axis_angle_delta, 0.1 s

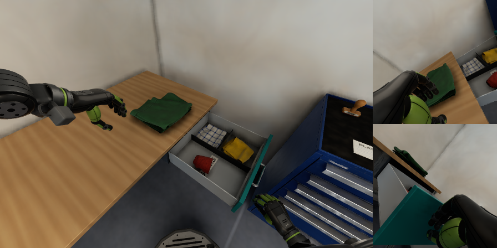R 251 -330 722, 64 15 -75, 73 19 66, 6, tips 15 36 124, 21 57 126, 4 57 126, -13 58 122, -28 60 110. L 434 179 1099, 16 -12 -98, -80 56 -20, 40, tips 15 -19 124, 21 -74 125, 4 -74 125, -13 -75 122, -27 -77 109. Base. Head -6 46. Camera 101 -8 1403, 69 -7 -72, -10 -100 0

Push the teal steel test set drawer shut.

right position: 0.1 0.2 0.0; gripper: 0.6; thumb: 0.0 0.0 0.0; index: 0.0 0.0 -0.1; middle: 0.0 0.0 0.0; ring: 0.0 0.0 0.0; little: 0.1 0.0 0.0
left position: 0.0 0.0 0.0; rotation: -0.51 0.86 0.04 0.1; thumb: 0.0 0.0 0.0; index: 0.0 0.0 0.0; middle: 0.0 0.0 0.0; ring: 0.0 0.0 0.0; little: 0.0 0.0 0.0
base: 0.0 0.0 0.0
head: 0.1 0.0
